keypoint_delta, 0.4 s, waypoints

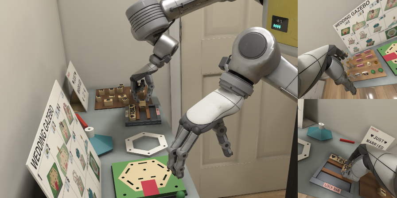R -53 526 1225, 0 98 -18, -100 0 -2, 10, tips 16 32 134, 17 67 135, 7 49 68, -11 46 60. L 85 379 574, 0 100 0, 91 0 41, 104, tips 9 10 133, 25 -112 135, 6 -113 135, -11 -113 131. Base. Camera 596, -2 39 92, 100 5 0

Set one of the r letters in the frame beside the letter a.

R499503501492499499511500499t500511497i502489497m500500500r500500500 L500500500 B500500500
